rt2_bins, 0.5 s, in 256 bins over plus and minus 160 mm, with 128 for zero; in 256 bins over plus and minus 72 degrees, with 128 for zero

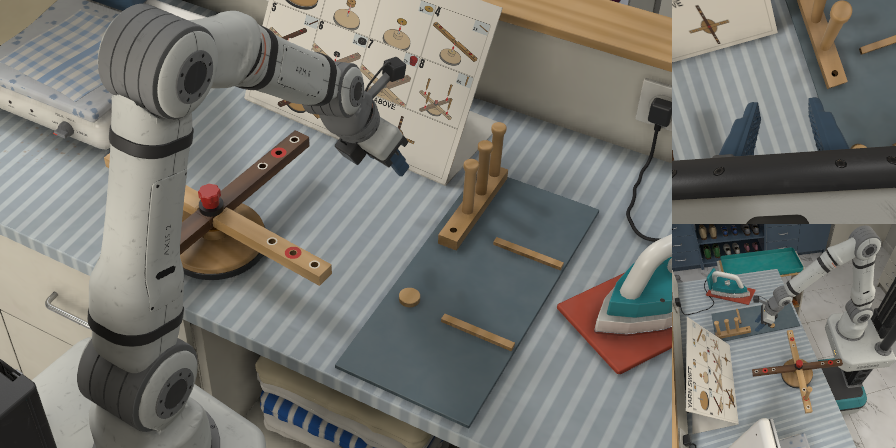R 579 16 166, 50 -4 -87, -11 -99 -1, 46. Camera -427 -718 1261, 55 45 -70, 62 -78 -2

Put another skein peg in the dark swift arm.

0 156 74 117 128 128 128 149
